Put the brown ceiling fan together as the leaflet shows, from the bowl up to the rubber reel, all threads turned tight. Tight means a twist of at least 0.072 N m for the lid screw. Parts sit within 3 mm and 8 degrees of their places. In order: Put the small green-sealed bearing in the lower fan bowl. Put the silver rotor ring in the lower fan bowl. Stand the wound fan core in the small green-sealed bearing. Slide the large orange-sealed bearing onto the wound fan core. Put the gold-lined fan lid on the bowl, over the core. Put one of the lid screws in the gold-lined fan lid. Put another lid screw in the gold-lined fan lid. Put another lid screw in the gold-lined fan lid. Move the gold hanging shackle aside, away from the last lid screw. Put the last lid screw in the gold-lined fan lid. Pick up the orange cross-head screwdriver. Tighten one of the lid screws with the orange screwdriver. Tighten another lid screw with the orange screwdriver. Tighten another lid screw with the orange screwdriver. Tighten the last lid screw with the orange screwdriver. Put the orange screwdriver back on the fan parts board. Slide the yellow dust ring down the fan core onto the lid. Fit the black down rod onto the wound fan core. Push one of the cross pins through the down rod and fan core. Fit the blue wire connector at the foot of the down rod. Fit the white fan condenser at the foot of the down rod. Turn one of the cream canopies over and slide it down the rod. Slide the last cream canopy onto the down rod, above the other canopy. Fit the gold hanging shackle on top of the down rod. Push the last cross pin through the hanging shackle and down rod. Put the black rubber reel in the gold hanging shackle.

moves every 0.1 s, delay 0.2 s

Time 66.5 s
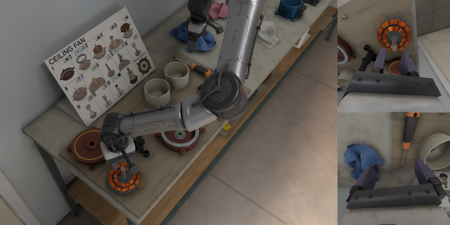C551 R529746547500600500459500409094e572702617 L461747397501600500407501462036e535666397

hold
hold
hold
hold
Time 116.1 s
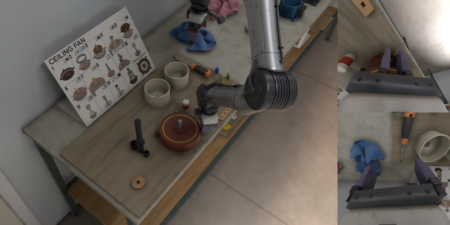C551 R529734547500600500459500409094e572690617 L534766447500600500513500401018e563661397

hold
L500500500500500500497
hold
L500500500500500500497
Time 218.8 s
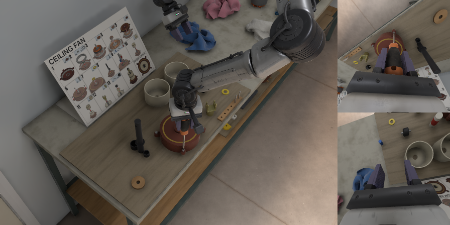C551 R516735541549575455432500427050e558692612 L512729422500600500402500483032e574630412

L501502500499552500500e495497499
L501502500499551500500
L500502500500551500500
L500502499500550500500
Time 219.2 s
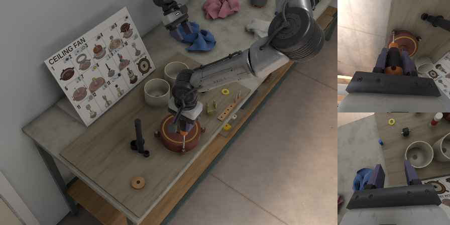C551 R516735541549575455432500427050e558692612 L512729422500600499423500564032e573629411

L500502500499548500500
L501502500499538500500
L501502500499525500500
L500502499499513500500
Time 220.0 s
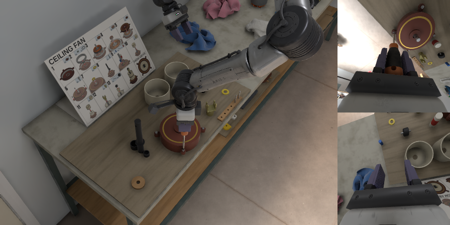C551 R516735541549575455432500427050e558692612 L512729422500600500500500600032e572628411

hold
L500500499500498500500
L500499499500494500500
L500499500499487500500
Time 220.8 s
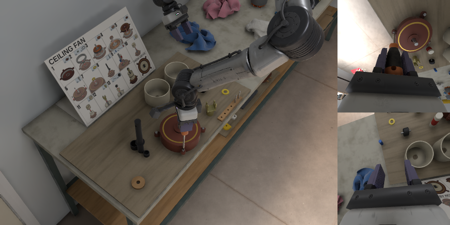C551 R516735541549575455432500427050e558692612 L512729422500600500474500597032e572628411

L500500500499446500500
L500501500499446500500
L500500500499446500500
L500500500499446500500
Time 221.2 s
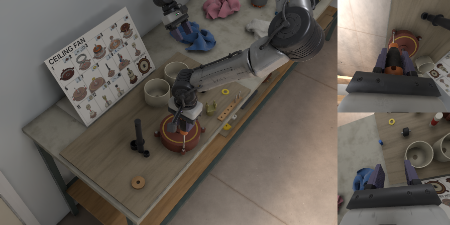C551 R516735541549575455432500427050e558692612 L512729422500600499419500558032e573629411

L500500500499446501500
L500500499499446501500
L500500499499446500500e501501500
L500500499499446500500
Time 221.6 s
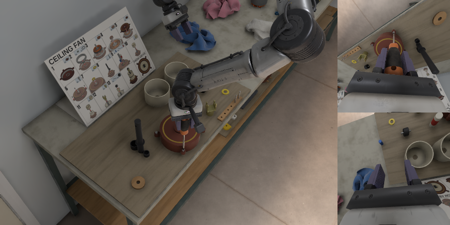C551 R516735541549575455432500427050e558692612 L512729422500600499402500480032e574630412

L501500499499446500500
L501500499499446500500
L500500500499446500500
L500500500499445500500
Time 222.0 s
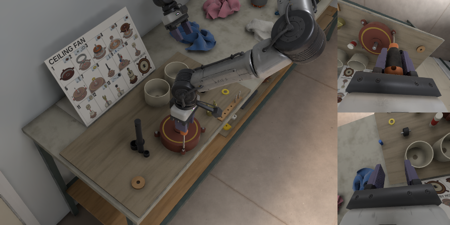C551 R516735541549575455432500427050e558692612 L512729422501600499449500414032e575631412

L500500500500446501500
L500500499500446501500e501501501
L500500500500446500500
L500500500499446500500
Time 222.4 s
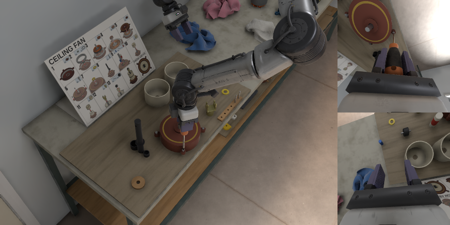C551 R516735541549575455432500427050e558692612 L512729422501600500528499404032e577633413

L500500500499446500500
L500500500500447501500
L500500500500450501500
L500500500499461500500e500501500
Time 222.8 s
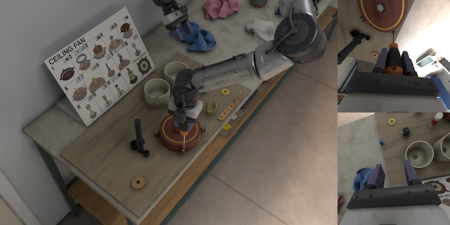C551 R516735541549575455432500427050e557692612 L512729422501600500594499466032e578634414

L500501500500474500500
L500502499500487500500
L500503500500498500500
L500503500499508500500
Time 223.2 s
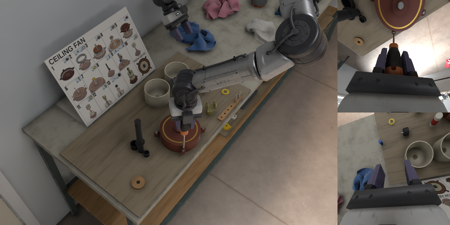C551 R516735541549575455432500427050e558692612 L512729422500600501599500517032e578635414

L501503500499518500500
L501503500499532500500
L501503500500544500500
L500503500500549500500
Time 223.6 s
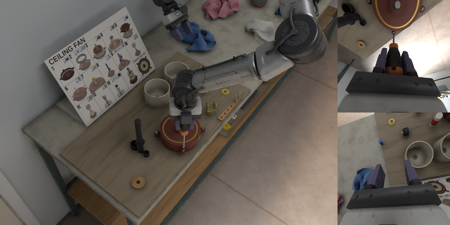C551 R516735541549575455432500427050e558692612 L512729422500600501600500499032e578635414

L501503500499551500500
L501503501499552500500
L501503500500552500500
L500503500500551500500
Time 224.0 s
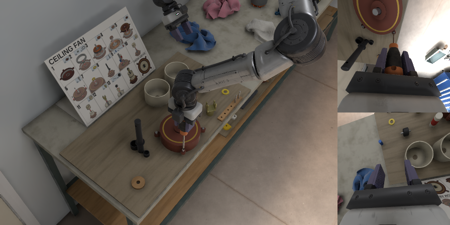C551 R516735541549575455432500427050e558692612 L512729422500600500573500432032e577634413

L501503500499552500500e495496498
L501503500499552500500
L500503500500552500500
L500503500500552500500
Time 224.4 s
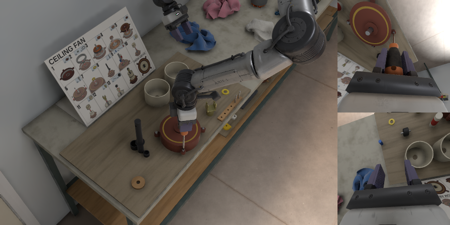C551 R516735541549575455432500427050e558692612 L512729422501600500505500400032e576633413

L501503500499552500500
L501503500499551500500
L501503500500551500500
L501503500500552500500
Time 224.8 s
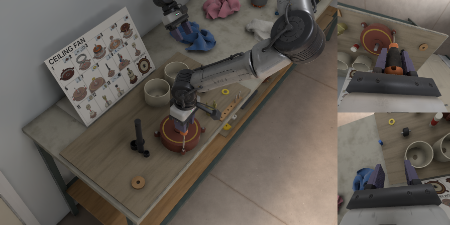C551 R516735541549575455432500427050e558692613 L512729422501600500434500425032e575632412

L501503500499552500500
L500503500499552500500e495496499
L500503500499552500500
L501503500500552500500
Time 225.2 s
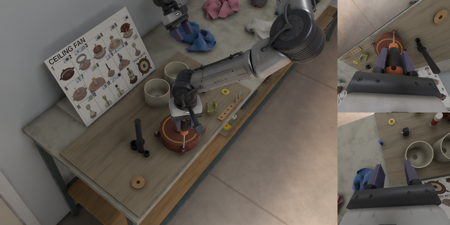C551 R516735541549575455432500427050e558692613 L512729422500600500400500492032e574631412

L501503500500552500500
L501503500500552500500
L501503500499551500500
L501503500499550500500
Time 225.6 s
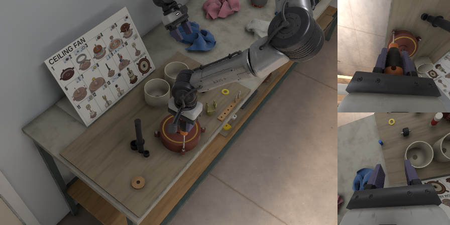C551 R516735541549574455432500427050e558692612 L512729422500600500423500564032e573629411

L500503500500548500500
L500503500500538500500
L501503500499526500500
L501503500499514500500
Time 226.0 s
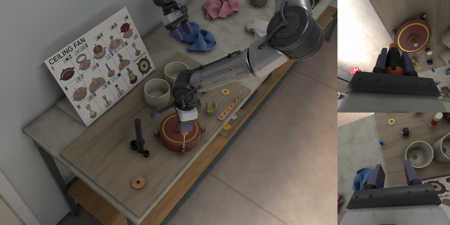C551 R516735541549574455432500427050e558692612 L512729422500600500484500599032e572628411

hold
hold
L501501500499498500500
L501499500499494500500
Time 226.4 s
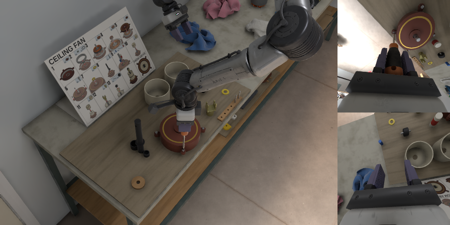C551 R516735541549575455432500427050e558692612 L512729422500600500501500600032e572628411

L500499500499487500500
L500499499500479500500
L500500500500467500500e499500500
L500500500500455500500
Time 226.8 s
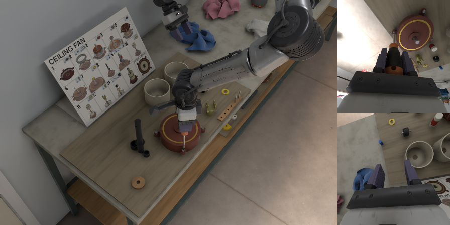C551 R516735541549575455432500427050e558692612 L512729422500600499485501599032e572628411

L500499500500448500500
L500500500499446500500
L500500500499446500500
L500500500500446500500
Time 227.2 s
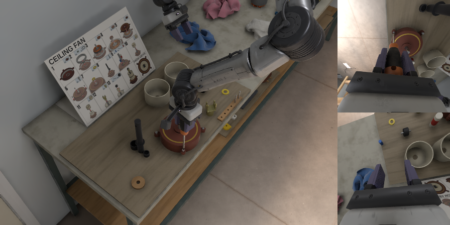C551 R516735541549575455432500427050e558692612 L512728422500600499425500566032e573628411

L500500500500446500500
L500500500500446500500e500501500
L500500500499446500500
L500499500499446500500
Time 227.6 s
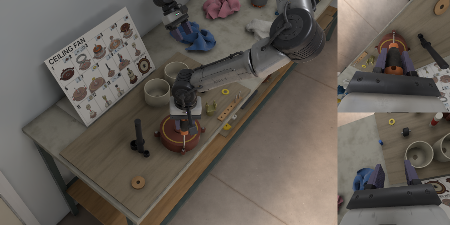C551 R516735541549575455432500427050e558692612 L512729422501600499401500490032e574630412

L500500501500446500500
L500500500500446501500
L500500499499446501500
L500500500500446500500
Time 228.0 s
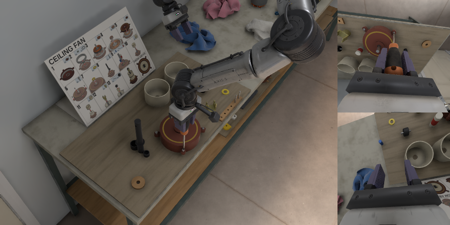C551 R516735541549575455432500427050e558692612 L512729422501600500440500420032e575631412

L500500500500446500500
L500500500500446500500e501502501
L500500500500446500500
L500499500499446500500
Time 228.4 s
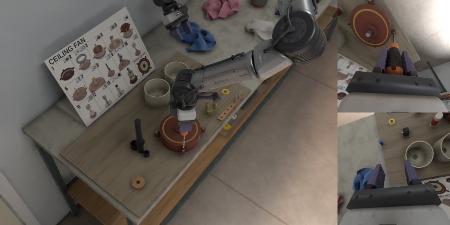C551 R516735541549575455432500427050e558692613 L512729422501600500519500402032e576633413

L500500500499446500500
L500500500500446501500
L500500500500447501500e501500500
L500499500500450500500
